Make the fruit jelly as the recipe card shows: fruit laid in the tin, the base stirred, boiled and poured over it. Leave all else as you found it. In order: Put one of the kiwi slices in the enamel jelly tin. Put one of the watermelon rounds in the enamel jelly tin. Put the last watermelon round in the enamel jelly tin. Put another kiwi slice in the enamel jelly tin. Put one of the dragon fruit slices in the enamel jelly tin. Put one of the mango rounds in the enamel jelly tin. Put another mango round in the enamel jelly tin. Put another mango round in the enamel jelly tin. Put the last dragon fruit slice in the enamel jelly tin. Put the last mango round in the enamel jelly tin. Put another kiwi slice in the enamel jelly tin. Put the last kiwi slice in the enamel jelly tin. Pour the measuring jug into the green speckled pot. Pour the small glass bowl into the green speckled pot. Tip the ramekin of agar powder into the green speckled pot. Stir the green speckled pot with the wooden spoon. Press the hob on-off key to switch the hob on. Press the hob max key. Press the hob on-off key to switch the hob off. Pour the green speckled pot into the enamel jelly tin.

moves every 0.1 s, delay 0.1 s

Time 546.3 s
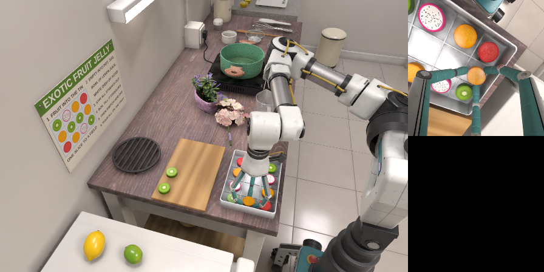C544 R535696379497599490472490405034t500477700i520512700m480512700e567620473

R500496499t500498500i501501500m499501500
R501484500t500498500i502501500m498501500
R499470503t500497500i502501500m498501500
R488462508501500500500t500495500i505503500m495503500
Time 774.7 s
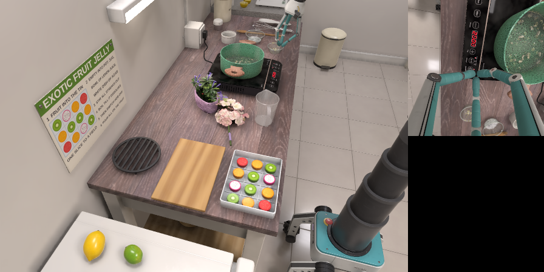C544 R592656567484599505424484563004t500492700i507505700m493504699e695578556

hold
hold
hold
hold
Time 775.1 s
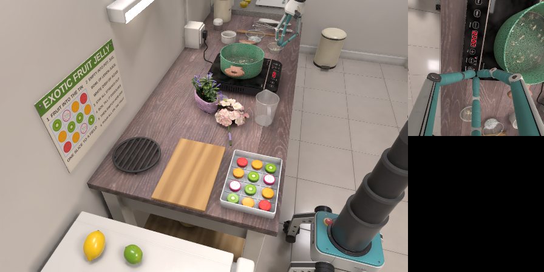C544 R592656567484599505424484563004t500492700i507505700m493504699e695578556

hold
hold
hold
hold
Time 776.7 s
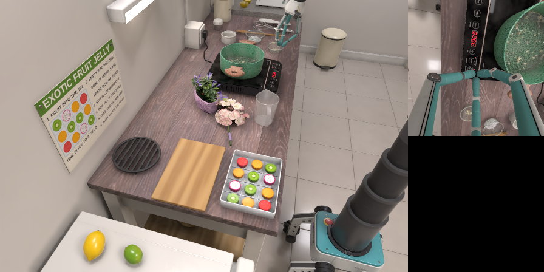C544 R592656567484599505424484563004t500492700i507505700m493504699e695578556

hold
hold
hold
hold
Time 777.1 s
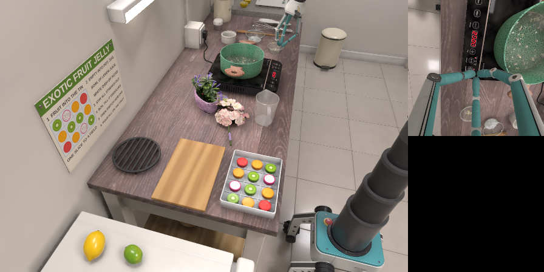C544 R592656567484599505424484563004t500492700i507505700m493504699e695578556

hold
hold
hold
hold
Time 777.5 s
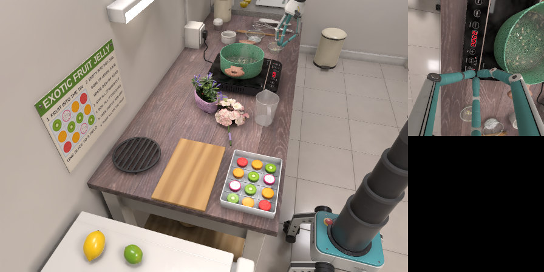C544 R592656567484599505424484563004t500492700i507505700m493504699e695578556

hold
hold
hold
hold
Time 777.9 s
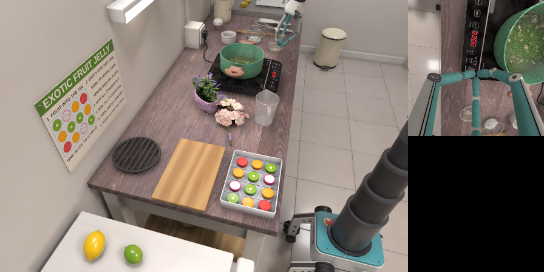C544 R592656567484599505424484563004t500492700i507505700m493504699e695578556

hold
hold
hold
hold
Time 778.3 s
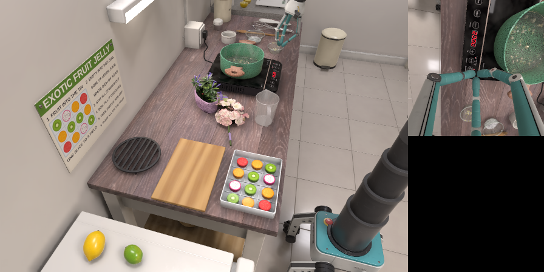C544 R592656567484599505424484563004t500492700i507505700m493504699e695578556

hold
hold
hold
hold
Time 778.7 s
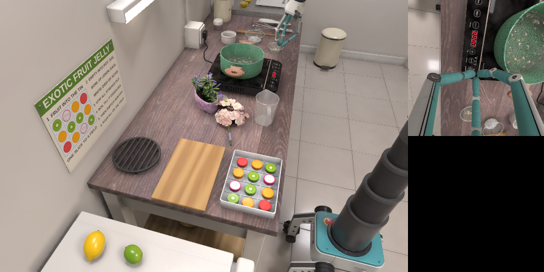C544 R592656567484599505424484563004t500492700i507505700m493504699e695578556

hold
hold
hold
hold
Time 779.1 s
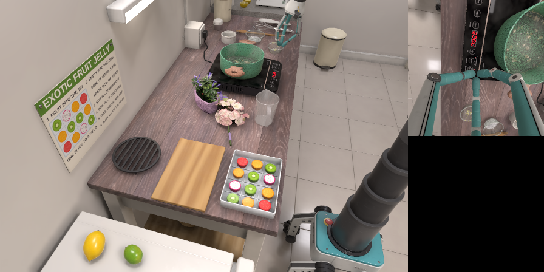C544 R592656567484599505424484563004t500492700i507505700m493504699e695578556

hold
hold
hold
hold
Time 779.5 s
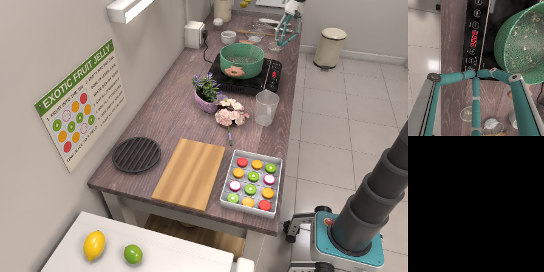C544 R592656567484599505424484563004t500492700i507505700m493504699e695578556

hold
hold
hold
hold
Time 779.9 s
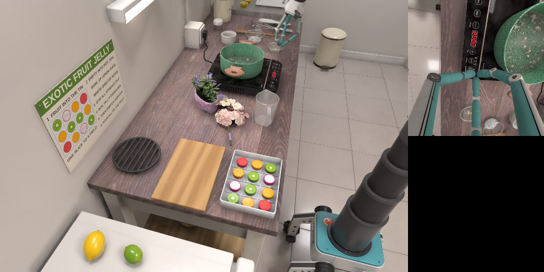C544 R592656567484599505424484563004t500492700i507505700m493504699e695578556

hold
hold
hold
hold
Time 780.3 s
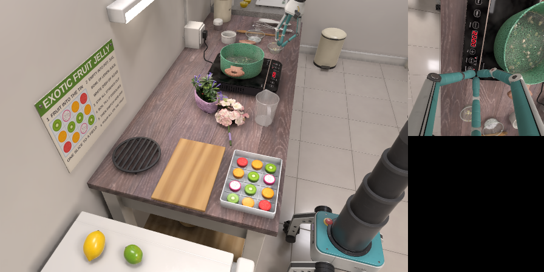C544 R592656567484599505424484563004t500492700i507505700m493504699e695578556

hold
hold
hold
hold
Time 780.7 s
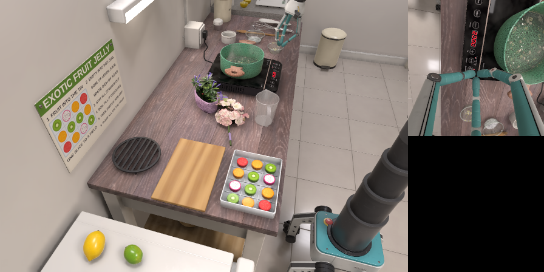C544 R592656567484599505424484563004t500492700i507505700m493504699e695578556

hold
hold
hold
hold
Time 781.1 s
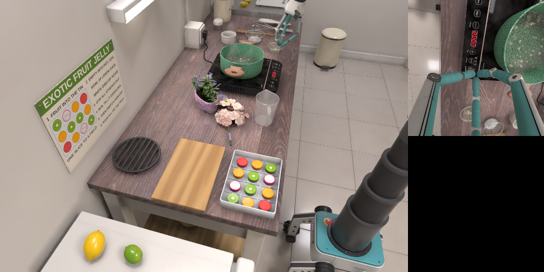C544 R592656567484599505424484563004t500492700i507505700m493504699e695578556

hold
hold
hold
hold
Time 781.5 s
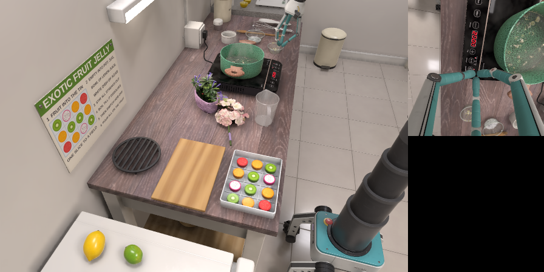C544 R592656567484599505424484563004t500492700i507505700m493504699e695578556

hold
hold
hold
hold
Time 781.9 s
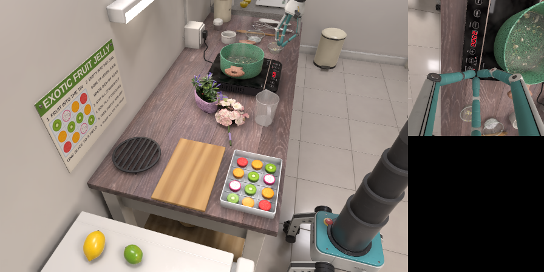C544 R592656567484599505424484563004t500492700i507505700m493504699e695578556

hold
hold
hold
hold
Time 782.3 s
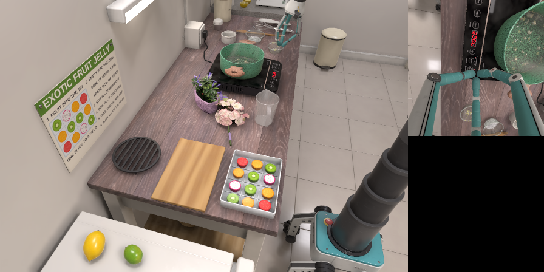C544 R592656567484599505424484563004t500492700i507505700m493504699e695578556

hold
hold
hold
hold
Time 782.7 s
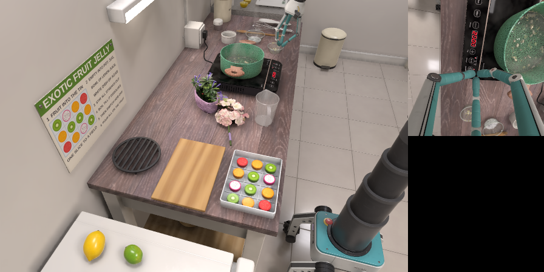C544 R592656567484599505424484563004t500492700i507505700m493504699e695578556

hold
hold
hold
hold
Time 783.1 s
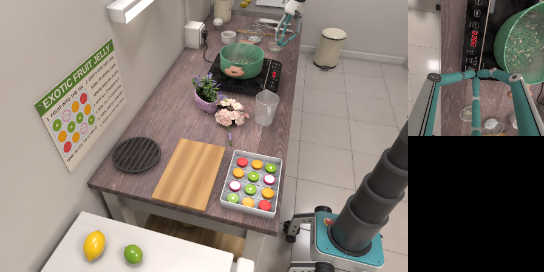C544 R592656567484599505424484563004t500492700i507505700m493504699e695578556

hold
hold
hold
hold
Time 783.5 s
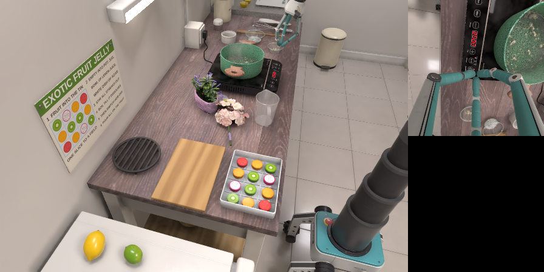C544 R592656567484599505424484563004t500492700i507505700m493504699e695578556

hold
hold
hold
hold
